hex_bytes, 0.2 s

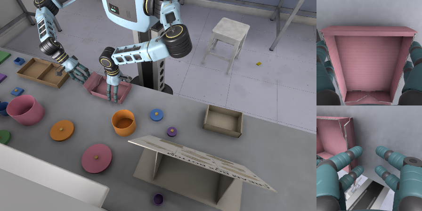R -401 742 686, 54 82 -20, -77 58 28, 19, tips 18 -17 131, 19 18 131, -19 18 131, -19 -18 131. L -213 752 614, 0 100 0, -35 0 -94, 112, tips 18 67 130, 19 -69 129, -19 -69 129, -19 67 130. Base. Camera 781, -1 82 57, 100 1 0

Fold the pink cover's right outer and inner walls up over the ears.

80173C851800800800D478008008008008008008008008008008008008008008008008008000EF800800800800800800800800800800800800800800800
